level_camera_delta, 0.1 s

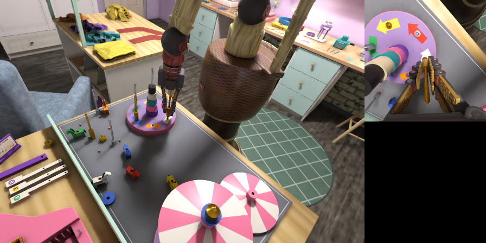R 6 524 603, 0 100 0, 100 0 -5, 15. Camera 618, 8 70 71, 99 -12 0

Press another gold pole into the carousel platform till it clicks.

R499503500500500500485
